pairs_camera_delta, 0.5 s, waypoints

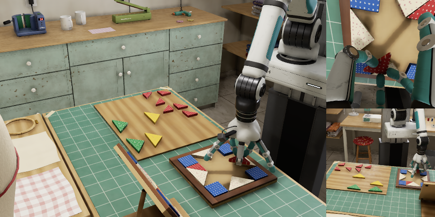R 243 159 1125, -1 88 48, 28 -45 85, 25, tips 0 -21 133, 100 -33 139, 12 16 133, -12 17 133, -100 -32 139. Base. Camera 727, 1 -88 -47

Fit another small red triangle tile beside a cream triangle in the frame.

position x=+11 y=+31 z=-21 rotation rx=-0.4 ry=+0.1 rz=-0.2 grip=-15 thumb thumb_x=+0 thumb_y=+3 thumb_z=-2 index index_x=+0 index_y=+0 index_z=-1 middle middle_x=-2 middle_y=-2 middle_z=-2 ring ring_x=+2 ring_y=-2 ring_z=-2 little little_x=+0 little_y=+0 little_z=+0 | base forward=+0 left=+0 turn_left=+0.0
